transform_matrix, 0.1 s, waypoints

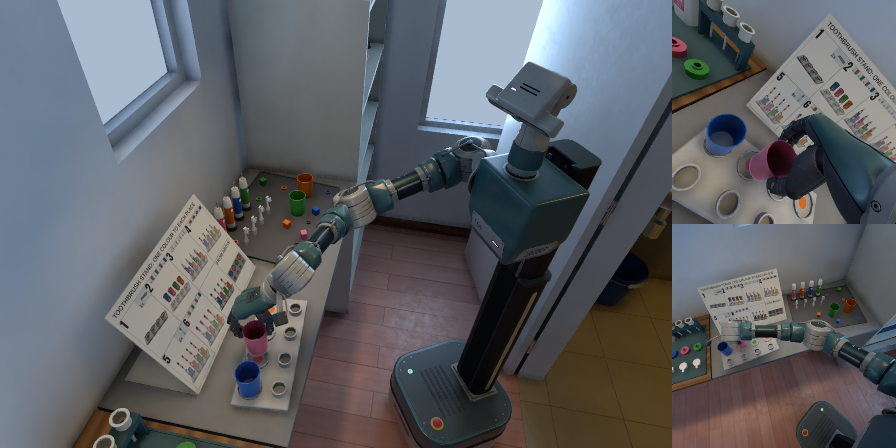R 717 14 117, -1 0 -100, 94 -33 -1, 49, tips 15 10 124, 24 75 125, 6 74 125, -10 42 56, -22 42 51. Base. Camera 749 643 1002, -26 -70 -66, -94 33 2
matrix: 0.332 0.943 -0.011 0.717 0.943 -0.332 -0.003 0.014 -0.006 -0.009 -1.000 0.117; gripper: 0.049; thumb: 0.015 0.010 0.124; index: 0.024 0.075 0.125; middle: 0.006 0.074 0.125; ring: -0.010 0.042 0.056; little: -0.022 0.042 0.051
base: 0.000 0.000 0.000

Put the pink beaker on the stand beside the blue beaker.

matrix: 0.331 0.944 -0.002 0.722 0.944 -0.331 0.004 0.026 0.003 -0.003 -1.000 0.109; gripper: 0.035; thumb: 0.016 0.029 0.122; index: 0.023 0.066 0.123; middle: 0.006 0.064 0.122; ring: -0.011 0.042 0.056; little: -0.021 0.041 0.051
base: 0.001 -0.001 0.000
